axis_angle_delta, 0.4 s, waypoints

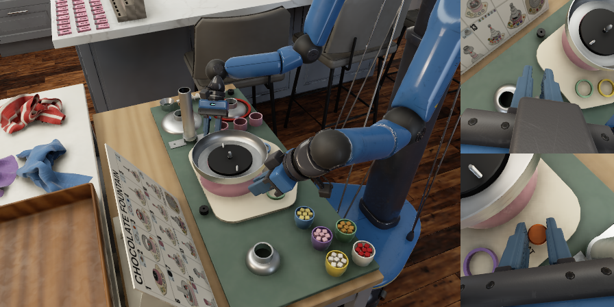R 571 -151 66, 32 55 -77, 87 -50 0, 27. L 583 249 212, 42 -51 -75, -77 -64 0, 16. Base. Camera 845 814 835, -25 -72 -64, -93 36 -3

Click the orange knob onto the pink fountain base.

right position: 0.0 0.1 -1.4; rotation: 0.63 -0.56 -0.54 0.1; gripper: 0.0
left position: 0.0 0.0 0.0
base: 0.0 0.0 0.0
